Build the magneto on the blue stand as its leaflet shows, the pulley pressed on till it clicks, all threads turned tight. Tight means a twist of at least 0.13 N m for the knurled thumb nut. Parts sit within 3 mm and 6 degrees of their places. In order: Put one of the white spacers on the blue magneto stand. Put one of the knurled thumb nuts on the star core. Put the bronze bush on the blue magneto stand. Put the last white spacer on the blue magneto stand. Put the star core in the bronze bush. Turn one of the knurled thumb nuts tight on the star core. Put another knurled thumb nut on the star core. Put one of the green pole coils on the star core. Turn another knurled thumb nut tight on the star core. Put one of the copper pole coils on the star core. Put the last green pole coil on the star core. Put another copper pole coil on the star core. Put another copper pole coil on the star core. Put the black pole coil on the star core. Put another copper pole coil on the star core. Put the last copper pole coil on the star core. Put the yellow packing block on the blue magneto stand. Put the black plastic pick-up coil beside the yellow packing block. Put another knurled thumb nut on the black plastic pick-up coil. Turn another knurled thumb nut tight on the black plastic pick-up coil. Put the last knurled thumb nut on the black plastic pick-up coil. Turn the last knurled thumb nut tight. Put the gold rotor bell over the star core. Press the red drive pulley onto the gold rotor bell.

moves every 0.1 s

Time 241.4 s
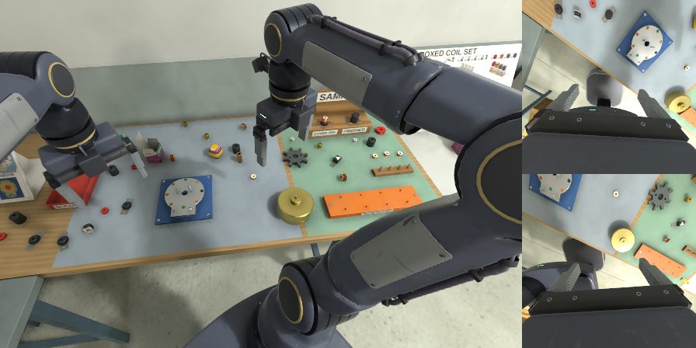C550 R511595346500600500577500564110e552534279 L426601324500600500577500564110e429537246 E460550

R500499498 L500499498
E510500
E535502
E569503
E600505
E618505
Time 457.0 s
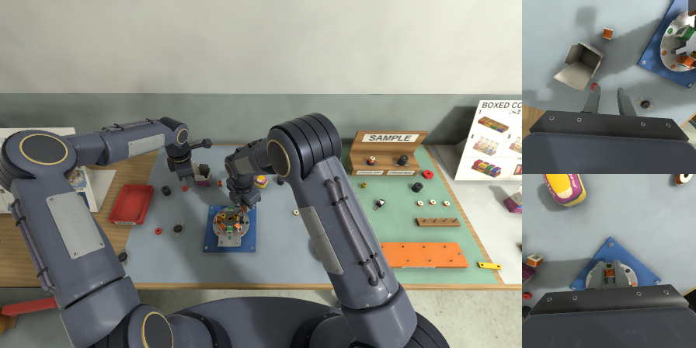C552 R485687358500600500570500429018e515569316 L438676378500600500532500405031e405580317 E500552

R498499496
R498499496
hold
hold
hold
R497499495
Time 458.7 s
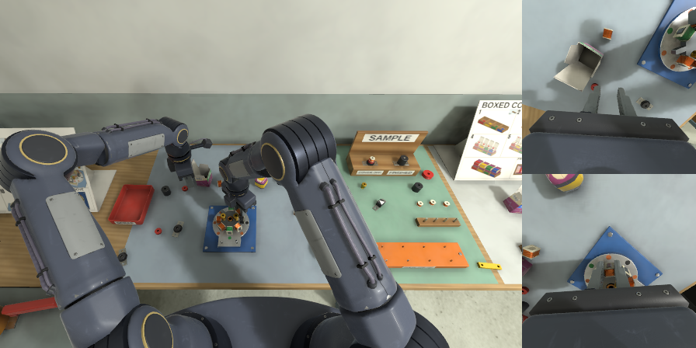C552 R482687355500600499570500429026e513569314 L438676378500600500532500405031e405580317 E500552

hold
hold
hold
R501497500 L501496499
R501486500 L501479499
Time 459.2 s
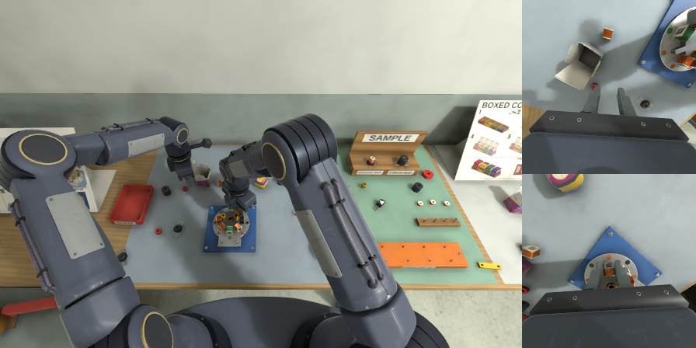C552 R482686355500600499570500429023e513569314 L438675378500600500532500405031e405580317 E500552

R502472499500500500540 L503460500
R507460497500499500540 L515450506
R516456495500497500540 L530453513
R536471492500495500540 L546475520499500500500e529505520
R555487488500494500540 L554498523e534519529
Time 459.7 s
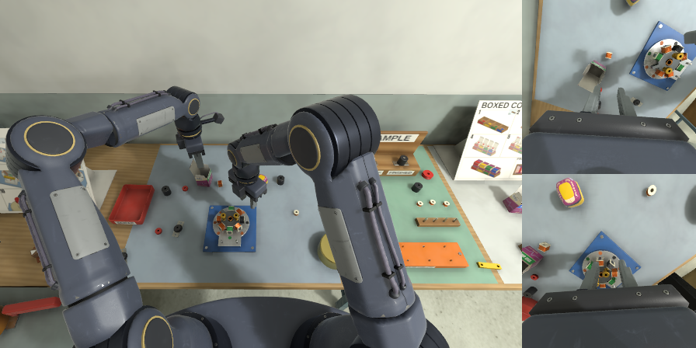C552 R492670353500600499574500432042e522556309 L452656385500600500531500405031e413573318 E500552

R564499486500493500540 L543529518
R565500485500493500528 L527548511
R565499484500494500500 L512552504
R565499484500494500500 L504543500
R565499484500494499500 L500524499
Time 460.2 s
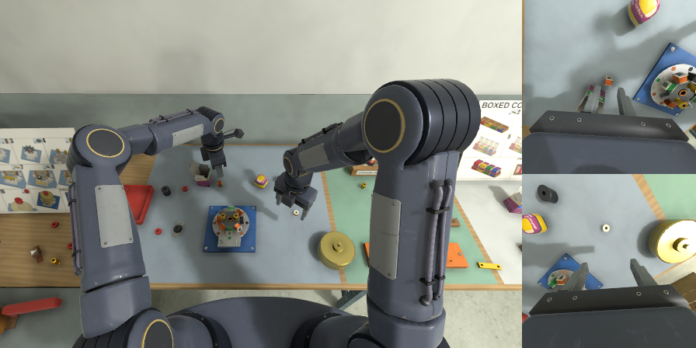C552 R525670345499600500581501441078e543547305 L461678389500600499532499405031e423587329 E500552

R566500484500493499500
R565499484500493500500
R564499484500494500500
R565499484500494499500
R564500485500494499500
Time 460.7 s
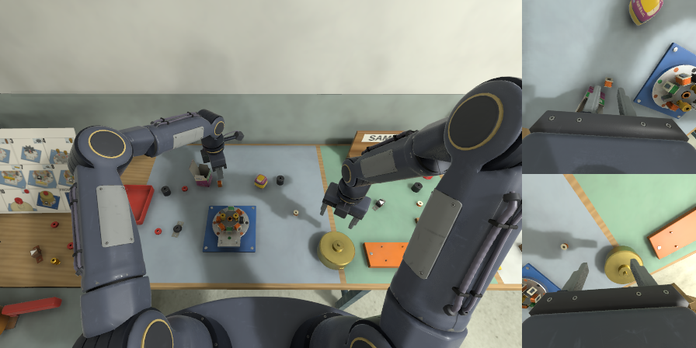C552 R559670338500600500587500451078e564544298 L461679389500600500532500405031e422588329 E500552

R566500485500494499500
R565500485500494500500
R564499485500494500500
R565499485500493499500
R563499485500493499500
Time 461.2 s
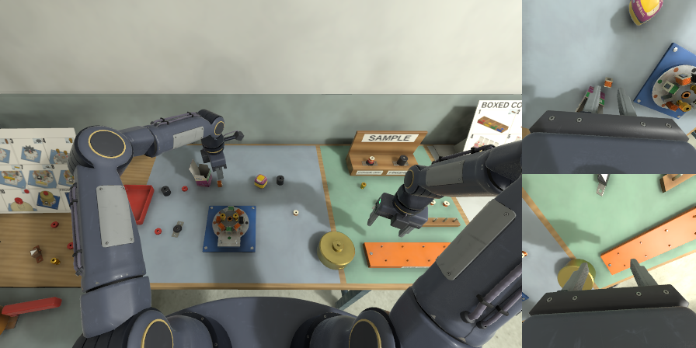C552 R593670330500600500593500462078e582545289 L461679389500600500532500405031e422588329 E500552

R563499485500494499500 L499500499
R563499485500494500500
R563499485500494500500
R565499484500493499500
R565500484500493499500
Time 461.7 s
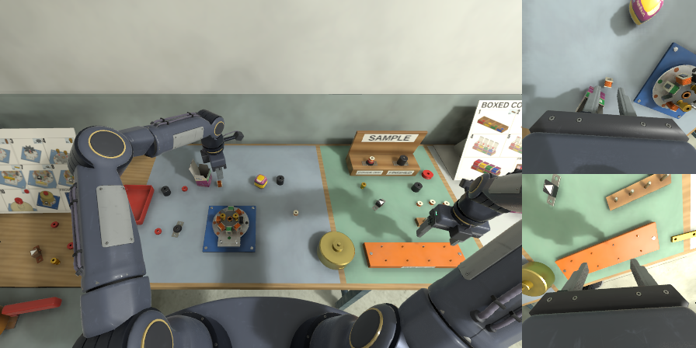C552 R627670323500600500596500473078e595550283 L461679389500600500532500405031e422588329 E500552

R564500485500493500500
R563499485500494500500
R564499484500494499500
R563500485500494499500
R563501485501493499500
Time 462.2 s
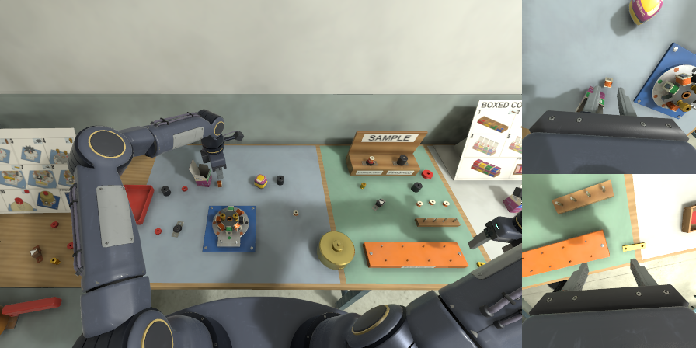C552 R660670315499600499599501484078e608561281 L461679389500600500532500405031e422588329 E500552

R558505486501493499500
R538514490
R517523495500498499500
R503519499
R500511500
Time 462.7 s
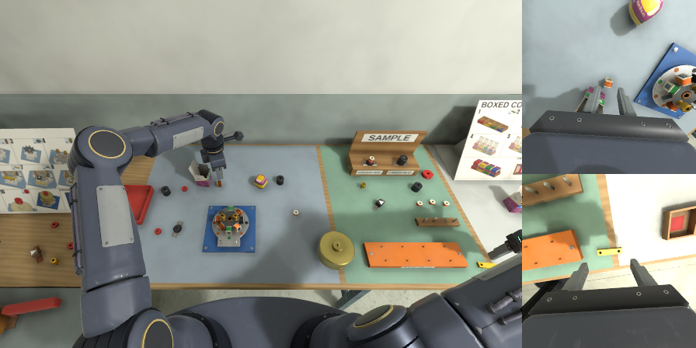C552 R674678312500600500599500490078e618574281 L461679389500600500532500405031e422588329 E500552

hold
R499501499500500500500
R499499499
hold
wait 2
R498498499
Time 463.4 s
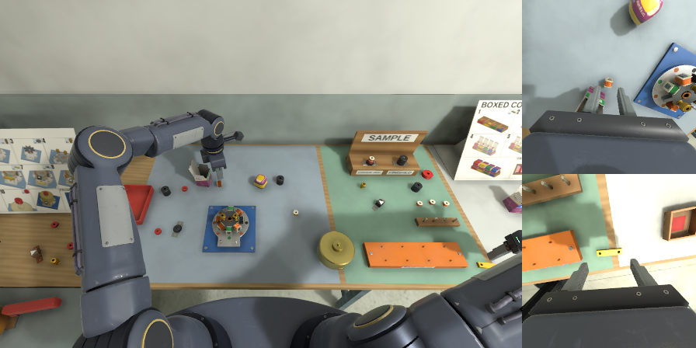C552 R674679312500600500599500490078e618575281 L461679389500600500532500405031e422588329 E500552

R497498499 L498500499
hold
L498500499
hold
hold
L499514499500506500500
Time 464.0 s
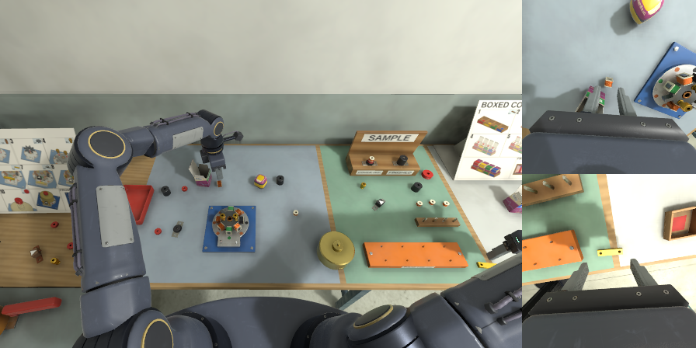C552 R674679312500600500599500490078e618574281 L460679389500600500532500405031e422588329 E500552

L500527499501511499500
L500530499501510499500
L500522499500507500500
L500518499
L500515499e500515503
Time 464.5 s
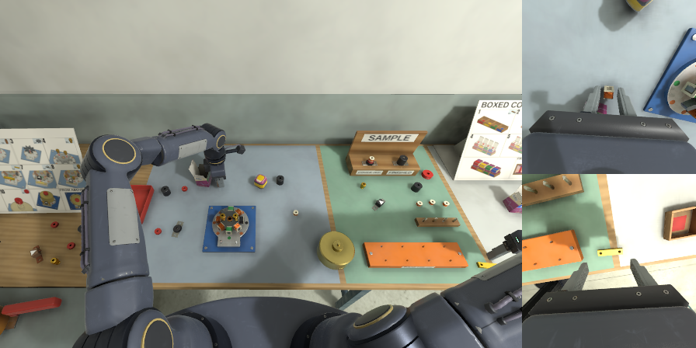C552 R674679312500600500599500490078e618574281 L461693389500600500518500402031e422596331 E500552

L499510499e497510500
Le499504500
hold
L500499499500500500479
hold
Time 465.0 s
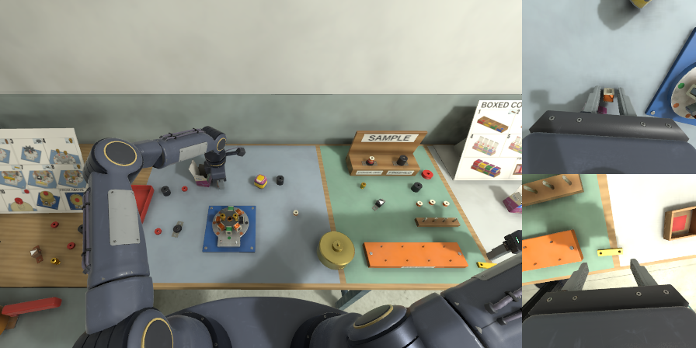C552 R674679312500600500599500490078e618574281 L461694389500600500518500402031e422599332 E500552

hold
hold
hold
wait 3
L499484499
L499469499
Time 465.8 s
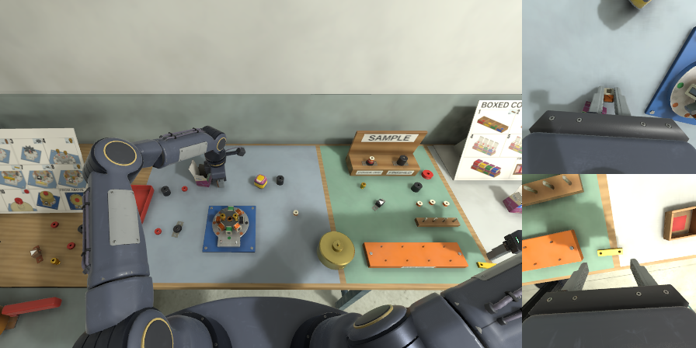C552 R674679312500600500599500490078e618574281 L461694389500600499518500402018e422597331 E500552

L499459496501497500500
L499460493500491500500
L499472493500476499500
L499487493500461499500
L499495493500452500500e503490497
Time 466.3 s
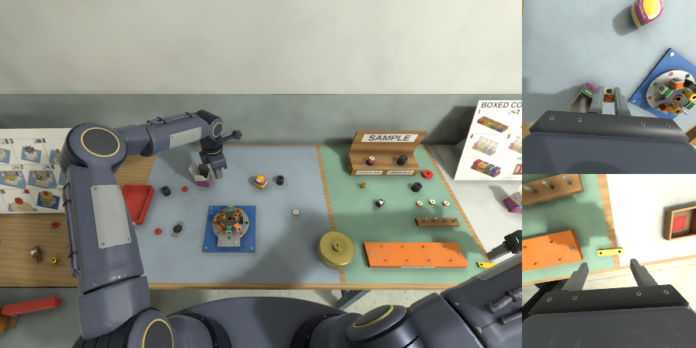C552 R674679312500600500599500490078e618574281 L461677387500600501549500413018e421585328 E500552

L499496493499451500500
L500497492499451499500
L499497491500452500500
L499498490500452500500
L499498490500451500500
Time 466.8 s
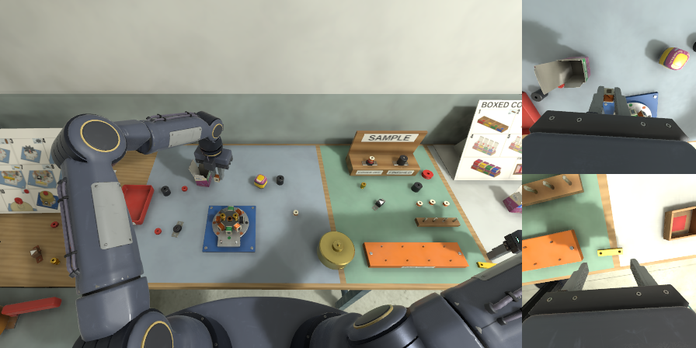C552 R674679312500600500599500490078e618574281 L461675383500600500598500481018e424578326 E500552

L499498490500451500500e506488496
L499498491500453500500e506489496
L499498492500456499500e506490496
L499498493500463499500e507491497
L499498495500474500500e505494498
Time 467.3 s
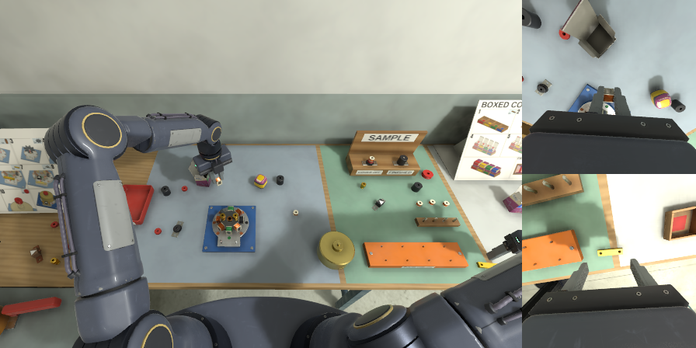C552 R674679312500600500599500490078e618574281 L461675379501600500585500552018e427572323 E500552

L499499496500484500500
L499499497500491500500
L499499498500495500500
hold
hold
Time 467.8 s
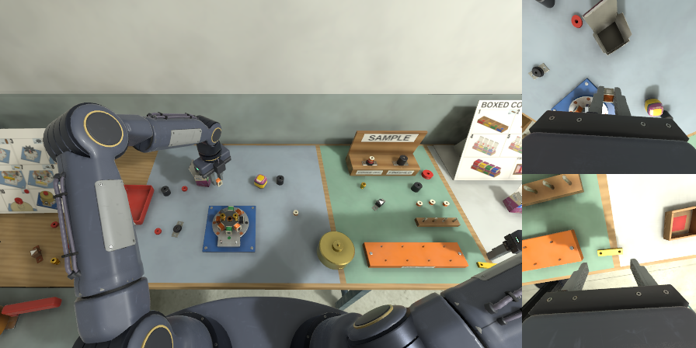C552 R674679312500600500599500490078e618574281 L461675378500600500571500571018e428570323 E500552

hold
R500513500
R501528500
R501534499
R501529500
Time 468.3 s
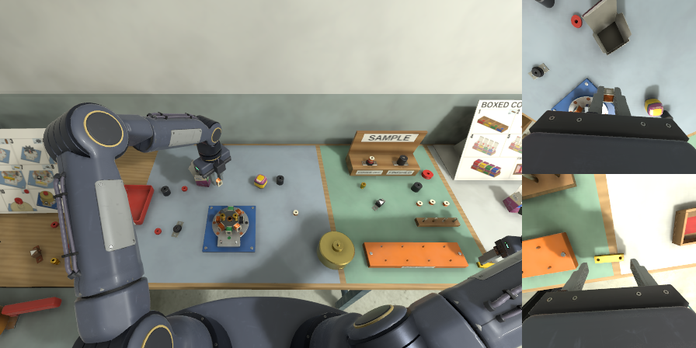C552 R674690312500600500599500490078e620580282 L461675378500600500571500571018e428571323 E500552

R499524499
R499518499
R499509499
hold
hold
R499498499500500500476
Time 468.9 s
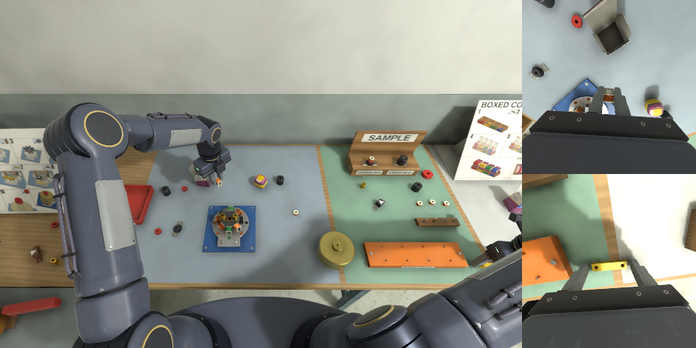C552 R674696312500600500599500490078e622586284 L461675378500600500571500571018e428570323 E500552

hold
hold
hold
hold
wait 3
R499485499 L499500484
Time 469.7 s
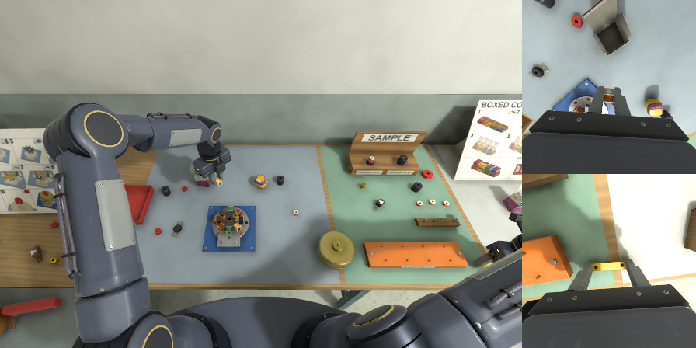C552 R674696312500600500599500490063e622586284 L461675378500600500571500571018e428571323 E500552

R499470499 L499502467
R500455499 L498502454
R497451499 L498505454
R486453502500499500500e485466491 L499514470500501500500
R472461505 L499523488
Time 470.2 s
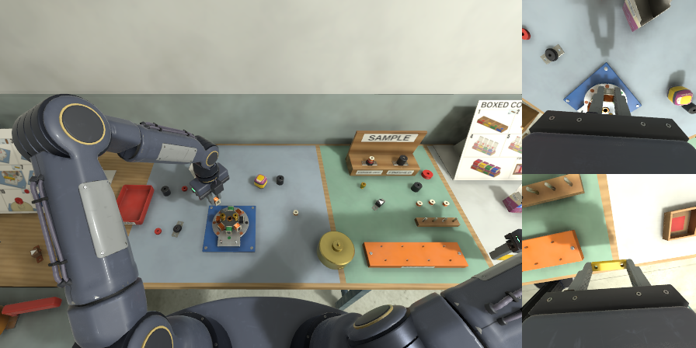C552 R674678313500600500599500490063e617572280 L460677361500600500571500571018e427563317 E500552

R456477509500499500500 L499525498
R443490511500498500500 L499522500e501515511
R438498510 L499512500
R436499510500499501500
R437499511500499501500 L499500499
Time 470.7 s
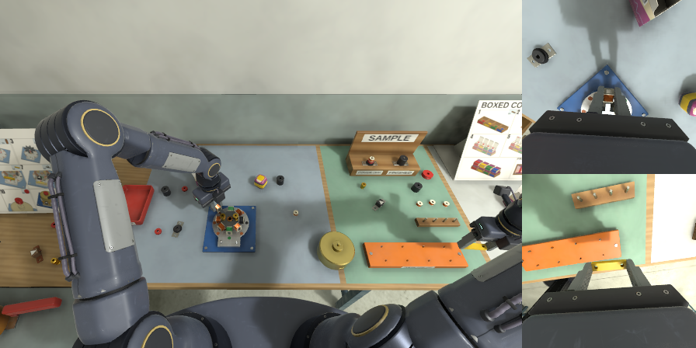C552 R648670317501600500600499492063e604556280 L461687360500600500571500570018e428568321 E500552

R438499511500498501500
R437499511500498500500
R438499511
R438499511500499500500
R437499511500498501500
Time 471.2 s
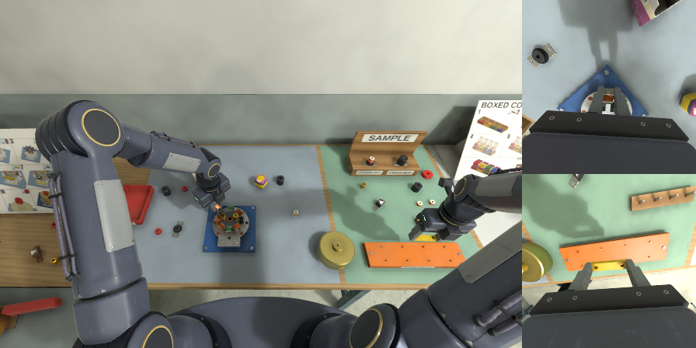C552 R612670324501600500600499495063e593548283 L461687360500600500571500570018e428568321 E500552

R438499511
R438499511500498500500
R437500511
R437500511
R437499511500499501500
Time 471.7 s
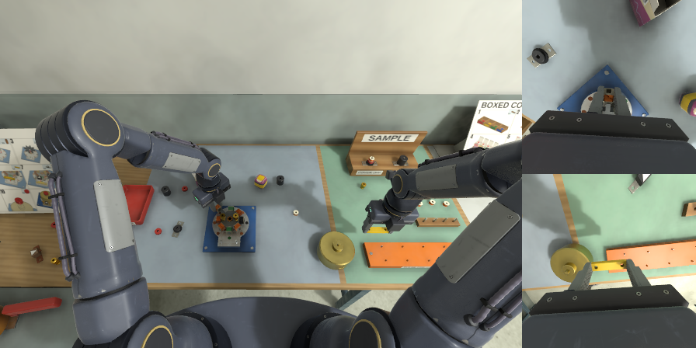C552 R580670331501600500600499498063e581544290 L461687360500600500571500570018e428568321 E500552

R441501510500498501500
R457511507
R476521504
R490517501
hold
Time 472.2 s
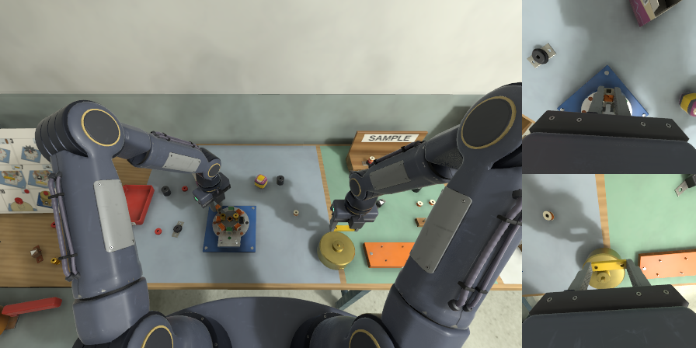C552 R561676334500600499600500500063e571547301 L461687359500600500571500570018e428568321 E500552

hold
hold
R500500500
hold
L500499500
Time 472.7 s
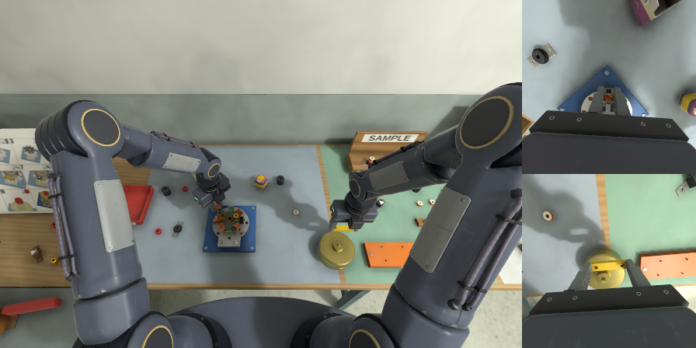C552 R561676334500600500600500500063e571547301 L461687359500600500571500570018e428568321 E500552

hold
L501499499
hold
hold
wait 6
L501499498
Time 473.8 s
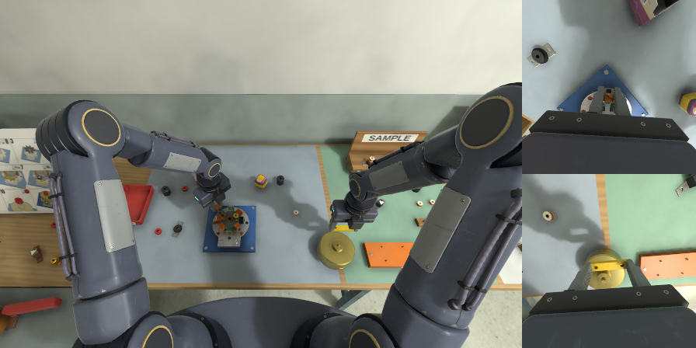C552 R561676334500600500600500500063e571547301 L461687360500600500571500570018e429568321 E500552

L503499496
L504499496
L503499497
L502500497
L502500496
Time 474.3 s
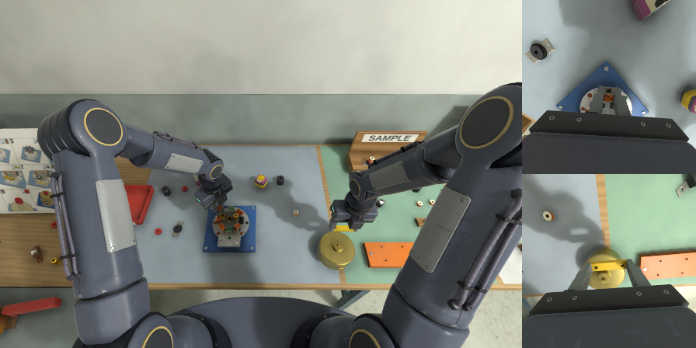C552 R561676334500600500600500500063e571547301 L462687358500600500571500570018e430568321 E500552

L502499496
hold
hold
hold
L504500496
L507500492
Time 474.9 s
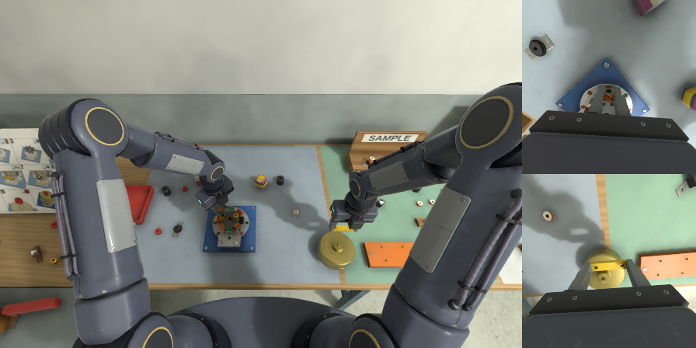C552 R561676334500600500600500500063e571547301 L464687357500600500571500570018e430567321 E500552

L507499492
L504499495
L502499497
hold
hold
R489487498
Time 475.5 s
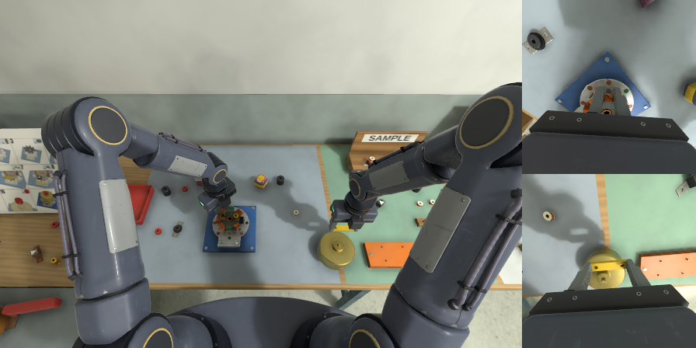C552 R561676334500600500600500500063e571547301 L465687355500600500571500570018e432566321 E500552

R476477497 L500500499500500499510
R457481496 L500499499500500499505
R443493496 L500497499
R434499496 L500486500
R433500495e462503510 L499472499500500500506
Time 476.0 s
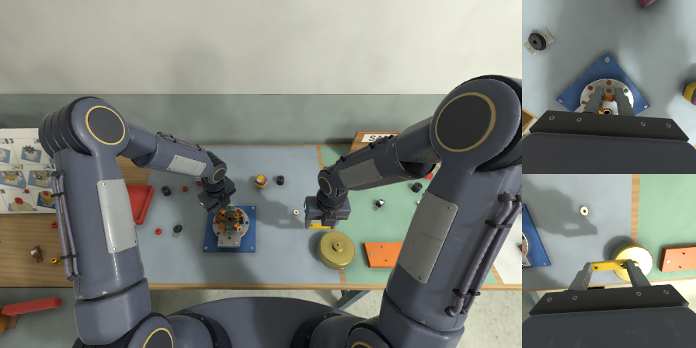C552 R538670333501600500600499500063e558543299 L465685355501600500571500570023e431565320 E500552

R433499494 L494459496
R434499495 L484456493
R434499495 L464470488500499500500
R433500495 L446488482
R433500495 L437499479499498500500e465493474
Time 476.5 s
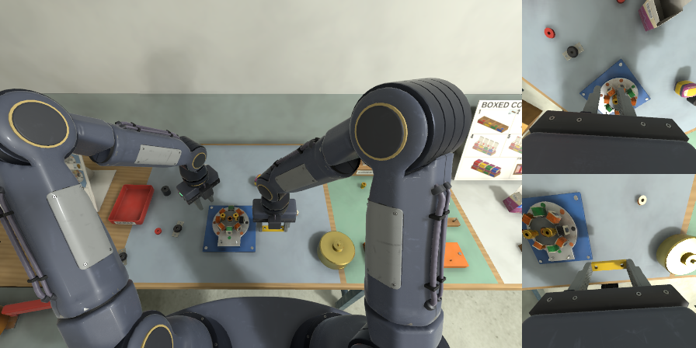C552 R507670331501600500600499499063e536546302 L455669352501600500571499571030e421554306 E500552

R434500495 L436500478e466494473
R435504495 L436500478e470495472
R443510496 L438500478500499501500e475496472
R463522497 L437499479500498501500
R485530499 L437499479
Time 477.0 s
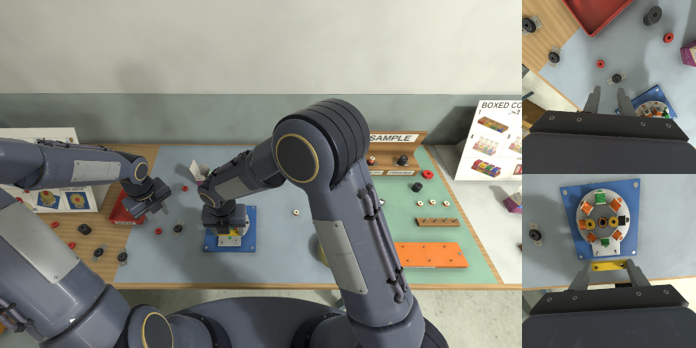C552 R475673329501600500600499500063e515555303 L422670341501600500569500572030e406551291 E500552

R499522500 L438499479500499501500
R502508500 L438499478500498501500
L438499478
L438499479500499500500
L438499479500499500500
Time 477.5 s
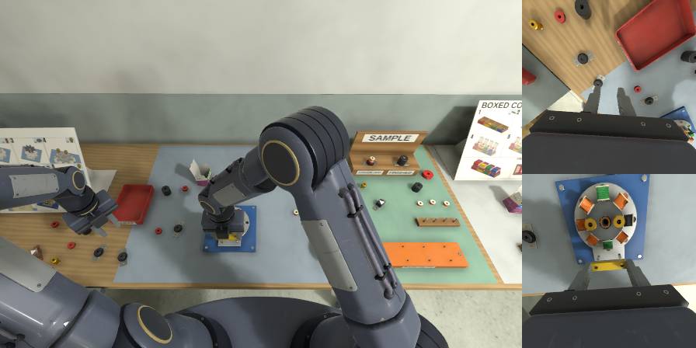C552 R473681329500600500600500500063e513558305 L386670330501600500567500574030e398552280 E500552

L438499479e481510484
L439499478500499501500e480512486
L437499478500498501500e480515488
L439500479
L442502480500499501500
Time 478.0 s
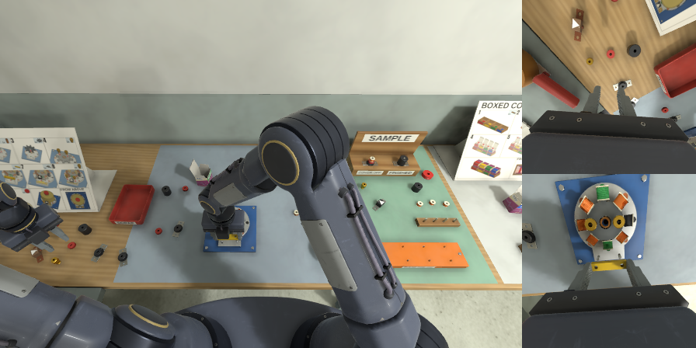C552 R474681329500600500600500500063e513558305 L353670319501600500565499576030e388558272 E500552

L459513485500499501500
L479524492
L493519497
L499507499
hold
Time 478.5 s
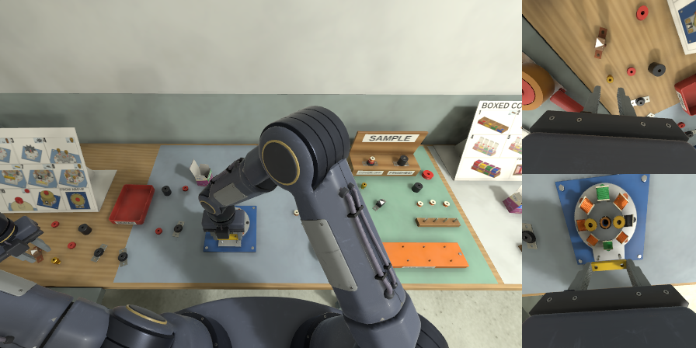C552 R474681329500600500600500500063e513558305 L341677315500600500565500576030e382566273 E500552

hold
hold
hold
R501500499
R502500499 L502498499
hold
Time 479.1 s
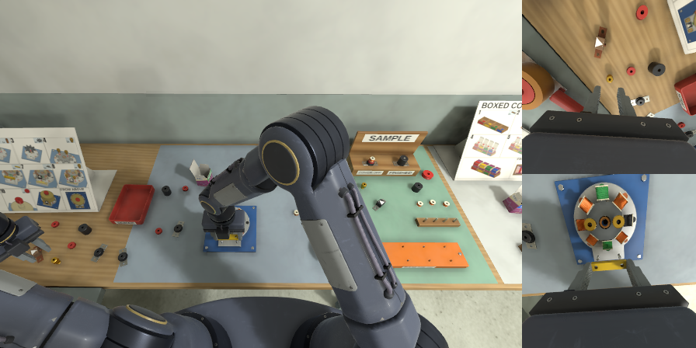C552 R474681329500600500600500500063e513558305 L341677315500600500565500576030e382566273 E500552

hold
hold
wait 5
R501506499
R501511500
R500513501
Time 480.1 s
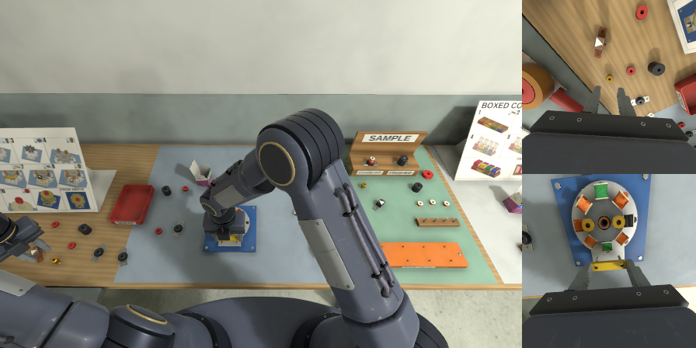C552 R474683329500600500600500500063e512560306 L341677315500600500565500576030e382566273 E500552

R500511500
R500509499
R501506499 L501499499
R501503500501499500500
hold
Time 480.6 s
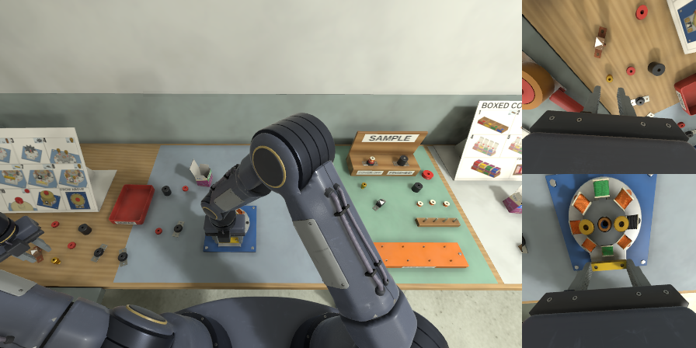C552 R474688330500600500600500500063e510563308 L341677315500600500565500576030e382566273 E500552

hold
hold
R501505499
R501511499
R501511499
R501506499
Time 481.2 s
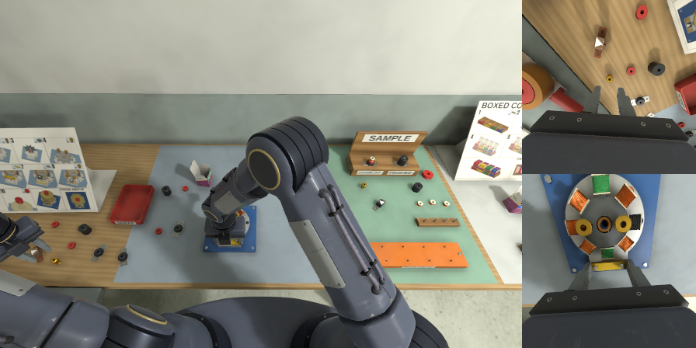C552 R474691329500600500600500500063e508565308 L341677315500600500565500576030e382566273 E500552

hold
hold
R501501499
R501500499500500500510
R501500499500500500506
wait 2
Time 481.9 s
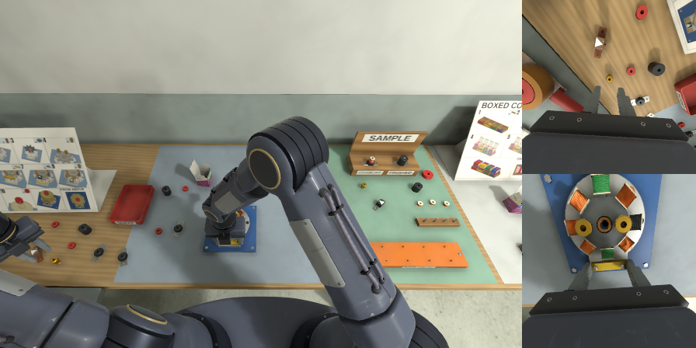C552 R474691330500600500600500500069e509565309 L341677315500600500565500576030e382566273 E500552

hold
hold
R501497498
R501485498
R501471499500500500467
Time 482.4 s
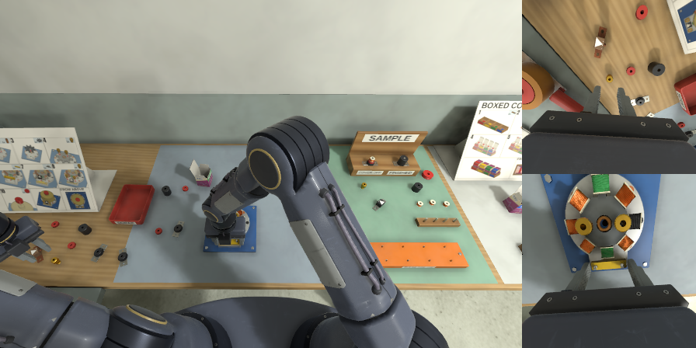C552 R474689329500600500600500500069e509564308 L341677315500600500565500576030e382566273 E500552

R501455500500499500500
R505448500500497500500
R525459506500494500500
R547479512500492500500
R561493517500492500500
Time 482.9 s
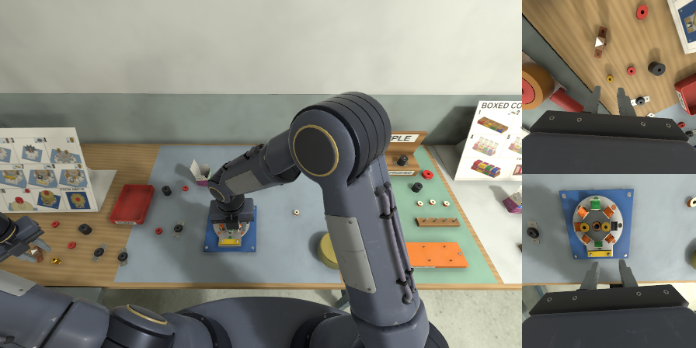C552 R480670331500600501600500506036e525550304 L341677315500600500565500576030e382566273 E500552

R565498518500491500500
R566500518500491500500e549497510
R565499518500491500500
R564499518500491499500
R564500517500491499500
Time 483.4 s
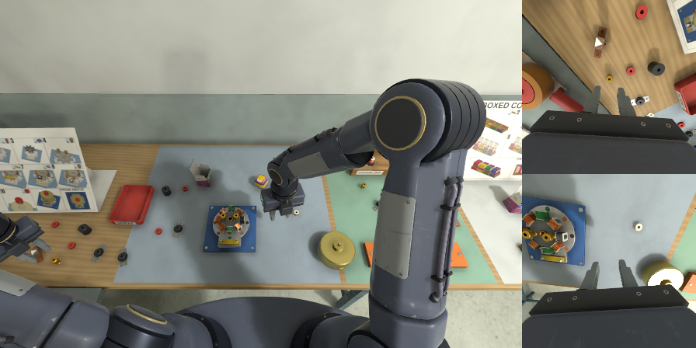C552 R513669341499600500597501522036e549548307 L341677315500600500565500576030e382566273 E500552

R565500517500492500500
R564500517500492500500
R564499518500491499500
R564499518500491499500
R565499518500491500500
